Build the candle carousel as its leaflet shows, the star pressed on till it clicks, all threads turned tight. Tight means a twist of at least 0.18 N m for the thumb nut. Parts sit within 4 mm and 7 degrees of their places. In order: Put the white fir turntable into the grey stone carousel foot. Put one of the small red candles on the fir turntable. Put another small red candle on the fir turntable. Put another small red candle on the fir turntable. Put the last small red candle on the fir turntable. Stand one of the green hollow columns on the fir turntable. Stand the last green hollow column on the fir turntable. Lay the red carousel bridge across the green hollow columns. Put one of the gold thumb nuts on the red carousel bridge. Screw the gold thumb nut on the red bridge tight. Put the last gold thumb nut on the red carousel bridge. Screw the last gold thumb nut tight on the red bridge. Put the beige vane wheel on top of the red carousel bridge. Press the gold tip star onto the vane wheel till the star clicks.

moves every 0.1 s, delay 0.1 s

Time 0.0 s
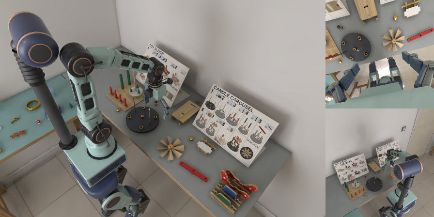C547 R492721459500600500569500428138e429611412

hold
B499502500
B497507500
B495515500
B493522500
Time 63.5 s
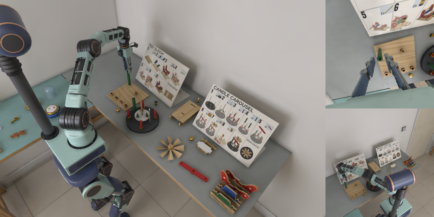C547 R437749584499600501571501429036e408658504

R500515500
R500508500
R500503500
hold
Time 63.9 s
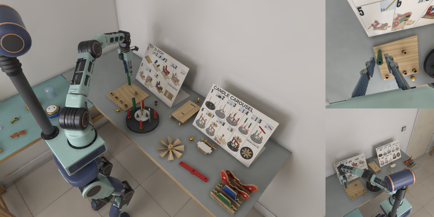C547 R437755584499600501571501429036e408660505

hold
R500499500500500500478
R500500500
hold
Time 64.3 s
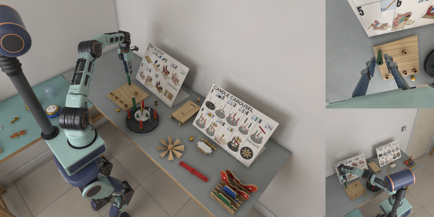C547 R437755584499600501571501429028e408660505

hold
hold
hold
R500500500500500500492
hold
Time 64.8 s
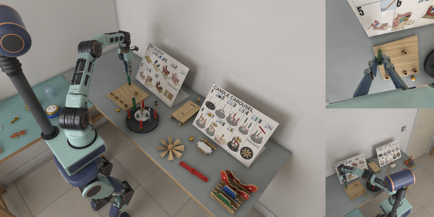C547 R437755584499600501571501429019e408660505

hold
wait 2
R500488500
R500474500
R500459499e497488494
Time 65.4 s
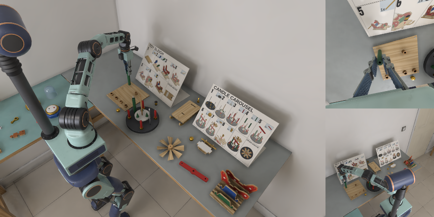C547 R437753584499600501571501429019e408659504

R501451497500501500500
R505449489500502500500
R510452479499503500500
R515460470499503501500
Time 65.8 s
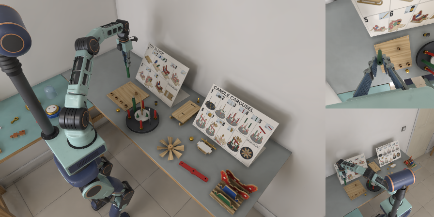C547 R438733582500600501570501428019e407651500

R518467463499503500500
R520472458500503500500
R520475456499503500500
R522477455499503500500
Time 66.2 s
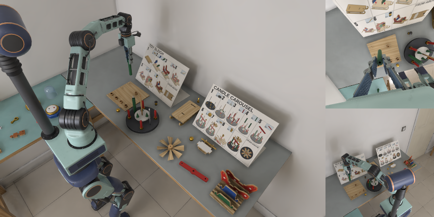C547 R445718567499600502566502425019e408637487

R521478457499503500500
R521477456499503500500
R522477455499503500500
R522477456499503501500
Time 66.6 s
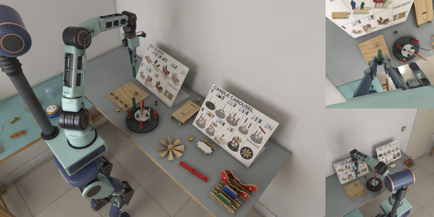C547 R455708548500600501563501422019e408626473

R522478457499503501500e500487475
R522480456499504500500e499488475
R521482455499503500500e500489474
R522485453499503500500
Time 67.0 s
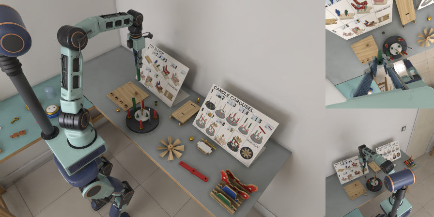C547 R465698528499600501559502419019e409619460

R522489452499503500500
R521493451499503500500
R520497452500503500500
R520503451500503500500
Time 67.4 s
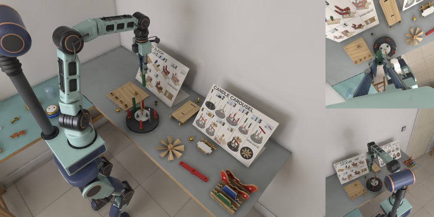C547 R474693507499600501555501417019e409615449

R519509454499502500500
R514517465499501500500
R510525476
R505526488
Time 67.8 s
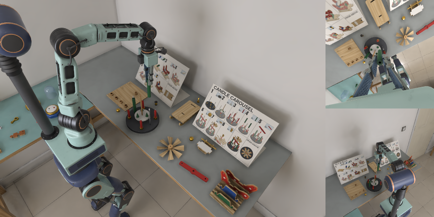C547 R483697488499600501552502415019e410613441

R502523497
R500517500
R499510500
R499504500
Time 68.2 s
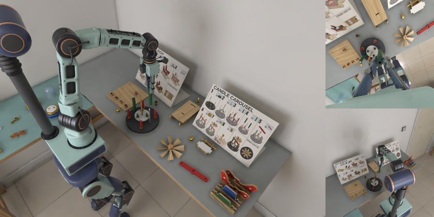C547 R484707485499600501552501415019e411614443

hold
hold
hold
R496500498500500499500
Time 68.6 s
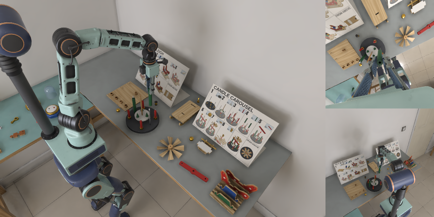C547 R484708485499600501552501415019e411614443

R492500496
R493500496
R498503499
R501510500
